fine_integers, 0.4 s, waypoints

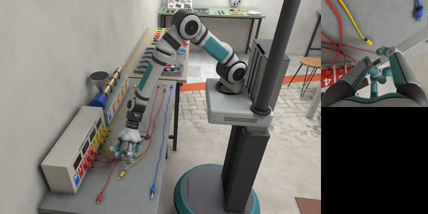R 534 372 79, 16 58 -80, 21 77 60, 38, tips 0 28 100, 19 -6 147, 16 22 107, -17 21 107, -19 -6 147. Base. Camera 290 1096 872, 9 -82 -56, -99 -11 0
53392,37208,7907,3936,28734,9634,3825,0,2804,9955,1888,-611,14687,1567,2157,10745,-1666,2082,10742,-1907,-605,14659,0,0,0

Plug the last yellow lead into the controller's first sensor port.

53506,37459,7112,3989,28520,9954,3846,0,2782,10016,1895,-623,14684,1605,2143,10784,-1628,2154,10786,-1926,-613,14696,0,1,0
